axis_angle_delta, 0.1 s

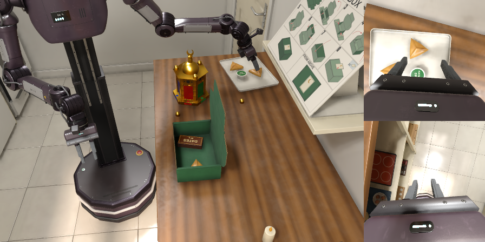R 501 -73 942, 40 1 -92, 0 -100 0, 35. L 192 802 952, 6 42 -91, 99 -13 0, 90. Base. Camera 1338 6 1796, -70 24 -67, 36 93 -4

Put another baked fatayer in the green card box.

right position: 0.0 0.0 0.0
left position: -1.8 1.9 -1.4; rotation: -0.61 0.13 0.78 1.9
base: 0.0 0.0 0.0
